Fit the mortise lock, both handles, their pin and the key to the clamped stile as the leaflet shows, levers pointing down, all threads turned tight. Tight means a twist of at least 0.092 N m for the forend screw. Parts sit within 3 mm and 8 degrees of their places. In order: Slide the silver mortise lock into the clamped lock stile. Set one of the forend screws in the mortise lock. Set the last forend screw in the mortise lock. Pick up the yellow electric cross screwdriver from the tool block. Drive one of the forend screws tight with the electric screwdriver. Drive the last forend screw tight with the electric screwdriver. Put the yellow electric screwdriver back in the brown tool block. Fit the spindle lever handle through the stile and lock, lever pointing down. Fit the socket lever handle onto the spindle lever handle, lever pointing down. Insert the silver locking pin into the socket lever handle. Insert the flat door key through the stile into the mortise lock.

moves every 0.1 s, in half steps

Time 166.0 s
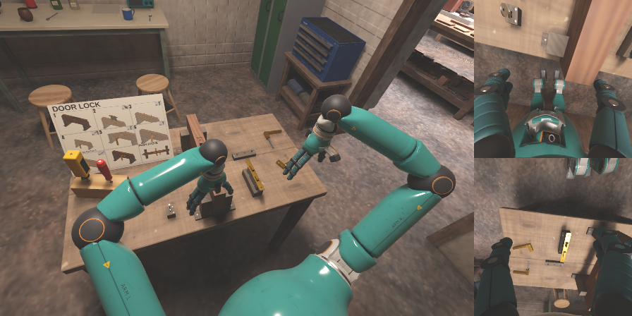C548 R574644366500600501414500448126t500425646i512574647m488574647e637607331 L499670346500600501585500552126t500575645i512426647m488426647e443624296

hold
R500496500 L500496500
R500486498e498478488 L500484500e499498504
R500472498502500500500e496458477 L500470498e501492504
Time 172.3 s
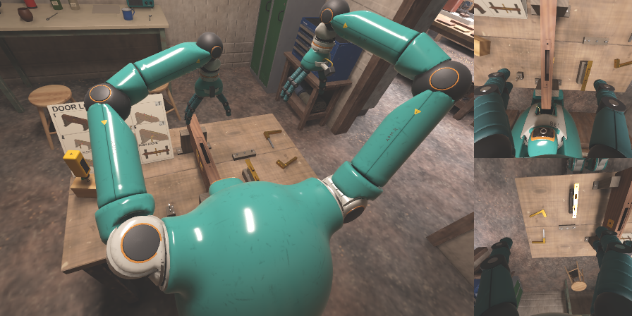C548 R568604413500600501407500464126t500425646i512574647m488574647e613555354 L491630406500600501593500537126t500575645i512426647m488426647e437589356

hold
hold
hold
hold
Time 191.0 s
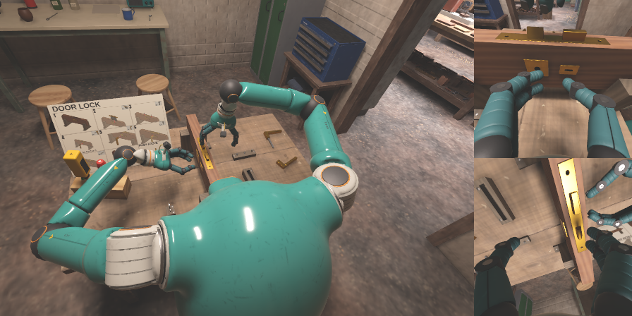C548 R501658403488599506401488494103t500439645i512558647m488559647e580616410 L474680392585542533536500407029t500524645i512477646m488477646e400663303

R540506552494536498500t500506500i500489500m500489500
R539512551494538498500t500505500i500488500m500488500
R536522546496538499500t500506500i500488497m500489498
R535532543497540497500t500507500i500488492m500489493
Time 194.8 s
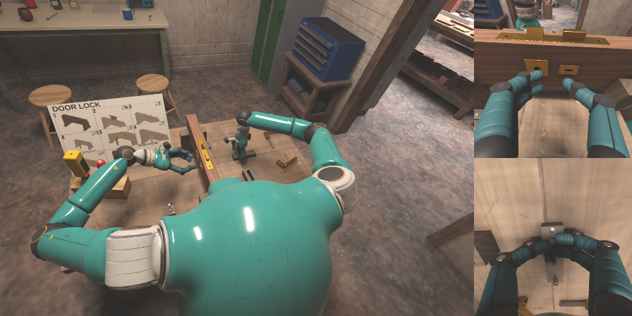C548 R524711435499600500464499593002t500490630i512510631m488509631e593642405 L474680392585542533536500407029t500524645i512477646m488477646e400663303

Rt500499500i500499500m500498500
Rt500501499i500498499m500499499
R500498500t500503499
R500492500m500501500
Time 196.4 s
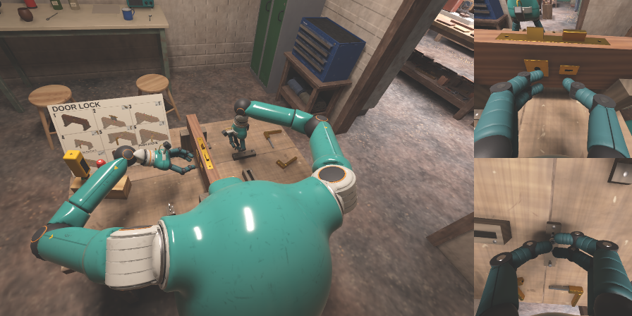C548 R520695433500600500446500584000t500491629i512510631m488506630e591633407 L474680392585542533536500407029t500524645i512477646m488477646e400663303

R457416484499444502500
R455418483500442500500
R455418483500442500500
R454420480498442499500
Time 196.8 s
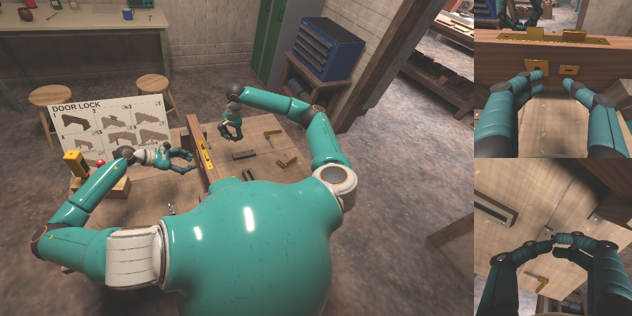C548 R512679429500600500418500558000t500491629i512510631m488506630e584625409 L474680392585542533536500407029t500524645i512477646m488477646e400663303

R452426480498444499500
R446436478499442502500
R439454475499442502500
R432472470500442500500
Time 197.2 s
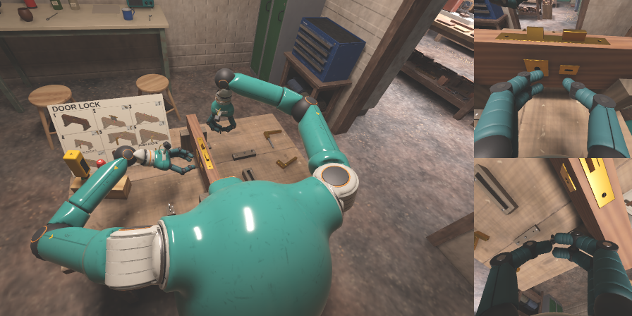C548 R500663423500600500401500513000t500491629i512510631m488506630e573618409 L474680392585542533536500407029t500524645i512477646m488477646e400663303

R425492467500442500500e430488493
R421508466500444500500e430494488
R430514469499452502500
R449512476501464503500
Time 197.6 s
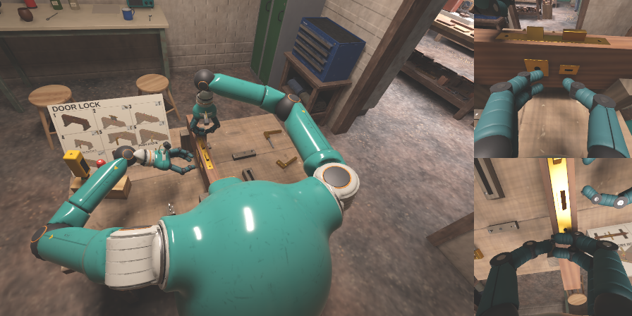C548 R484663416501600499404500472000t500491629i512510631m488506630e558617407 L474680392585542533536500407029t500524645i512477646m488477646e400663303

R475506488502482501500
R491502496
R500500500499500502500
hold
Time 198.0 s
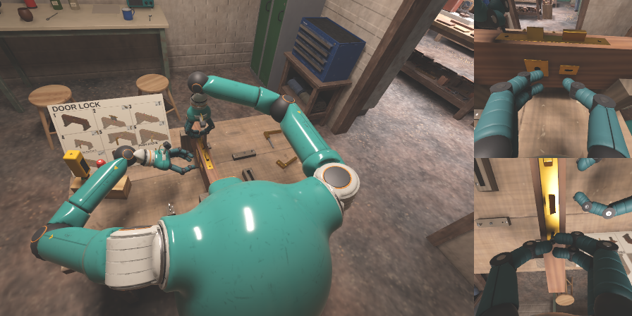C548 R480664415500600500407500464000t500491629i512510631m488506630e554617406 L474680392585542533536500407029t500524645i512477646m488477646e400663303

R500500500500500500500
hold
hold
R500502500
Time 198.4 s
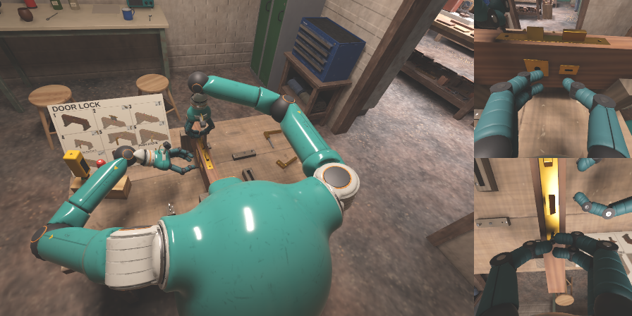C548 R480664414500600500407500464000t500491629i512510631m488506630e554617406 L474680392585542533536500407029t500524645i512477646m488477646e400663303

R498502499
R499502497
hold
Rt500501500i500496498
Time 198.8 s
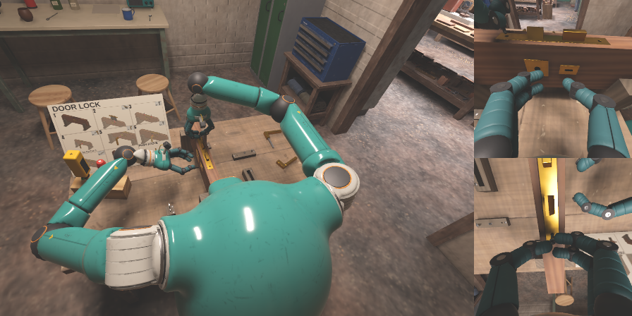C548 R480664414500600500407500464000t500491629i512510631m488506630e554617406 L474680392585542533536500407029t500524645i512477646m488477646e400663303

hold
hold
R500504500
R500506500
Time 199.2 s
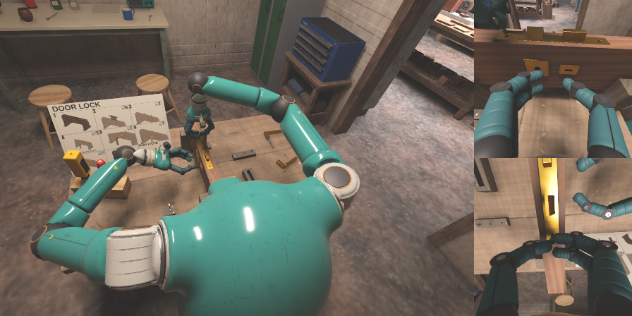C548 R480665414500600500407500464000t500490630i512509631m488506630e554618406 L474680392585542533536500407029t500524645i512477646m488477646e400663303

R500506500
R500506500
R500506500
R500506500
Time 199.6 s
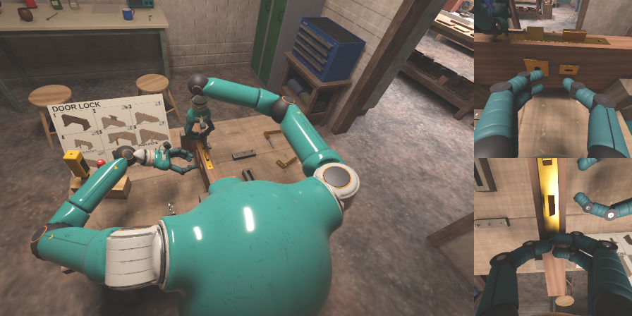C548 R480666414500600500407500464000t500490630i512509631m488506630e554618406 L474680392585542533536500407029t500524645i512477646m488477646e400663303

hold
hold
hold
R500502500
R500506500
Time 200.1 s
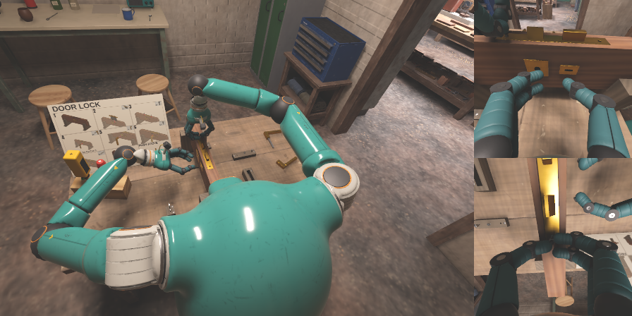C548 R480667414500600500407500464000t500490630i512509631m488506630e555619406 L474680392585542533536500407029t500524645i512477646m488477646e400663303

R500508500
R499506502
R499504502
R500502500
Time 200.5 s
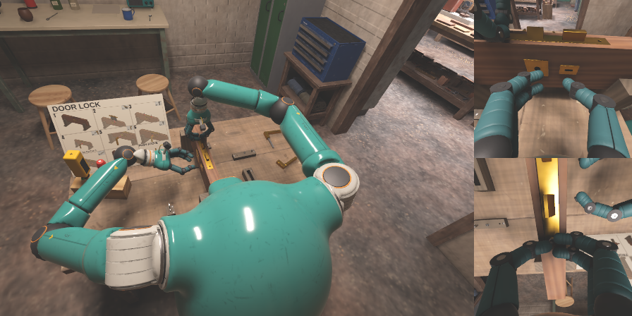C548 R480668414500600500407500464000t500490630i512509631m488506630e554619406 L474680392585542533536500407029t500524645i512477646m488477646e400663303

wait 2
Ri500498499
Rt500501500i500499500
Rt500499500i500501500m500501500
Rt500497500i500502500m500503500
Rt500496500i500503500m500504500
Rt500495500i500504500m500505500
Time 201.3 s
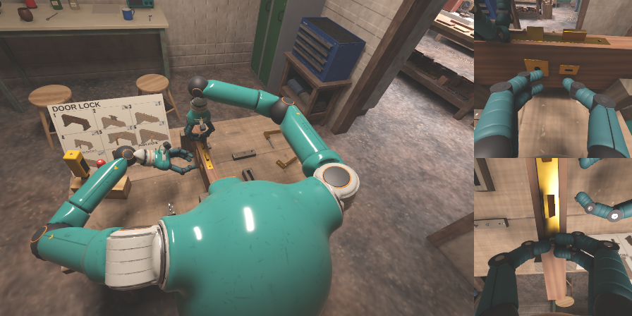C548 R480668414500600500407500464005t500488630i512511631m488508630e555619406 L474680392585542533536500407029t500524645i512477646m488477646e400663303

Ri500504500m500506501
Ri500502500
hold
hold
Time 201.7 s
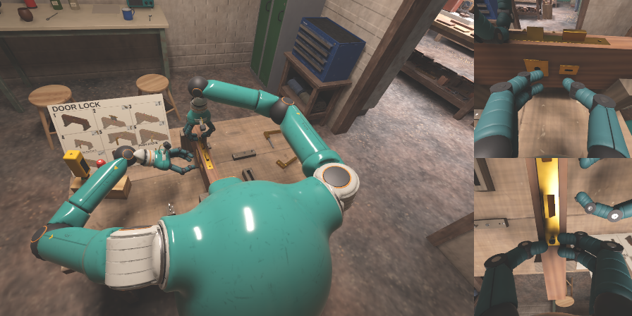C548 R480668414500600500407500464013t500484630i512514631m488514631e555619406 L474680392585542533536500407029t500524645i512477646m488477646e400663303

hold
hold
R500482500
R502466501
R514464508500508500500
